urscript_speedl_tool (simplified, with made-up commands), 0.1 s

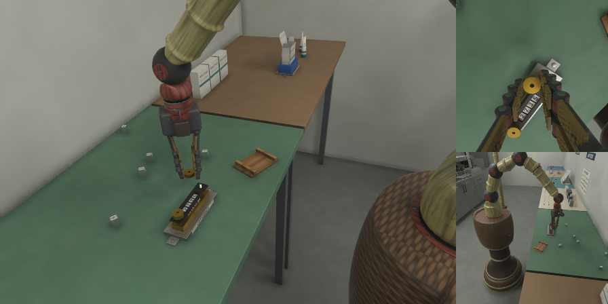R -136 525 695, 0 100 0, 98 0 20, 25. Base. Camera 618, -4 57 82, 100 7 0

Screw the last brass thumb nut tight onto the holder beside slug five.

speedl(in_tool([-0.065, 0.049, 0.002, 0.00, 0.00, -1.64]), a=5)
rq_move(216)
set_base([0.000, 0.000, 0.00])
